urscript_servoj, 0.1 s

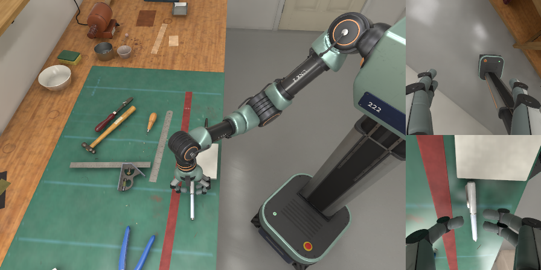R joints 30 16 74 -155 101 37, 580 -316 31, 7 18 -98, -77 63 6, 30, tips 0 -24 130, 12 23 131, -12 23 131. L joints 14 125 138 -55 76 -51, 314 326 351, 0 0 -100, 0 -100 0, 126, tips 0 75 145, 12 -74 147, -12 -74 147. Torso joints 810. Camera 775 -24 899, -36 -43 -83, -76 65 0
servoj([0.5252, 0.2781, 1.2898, -2.7056, 1.7617, 0.6509]) # right
rq_move(195) # right
set_thumb([0.000, -0.024, 0.130]) # right
set_index([0.012, 0.023, 0.131]) # right
set_middle([-0.012, 0.023, 0.131]) # right
servoj([0.2459, 2.1761, 2.4034, -0.9661, 1.3238, -0.8925]) # left
rq_move(0) # left
set_thumb([0.000, 0.075, 0.145]) # left
set_index([0.012, -0.074, 0.147]) # left
set_middle([-0.012, -0.074, 0.147]) # left
set_torso([0.810])

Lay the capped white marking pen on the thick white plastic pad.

servoj([0.5239, 0.2782, 1.2893, -2.7051, 1.7597, 0.6504]) # right
rq_move(194) # right
set_index([0.012, 0.023, 0.130]) # right
set_middle([-0.012, 0.023, 0.130]) # right
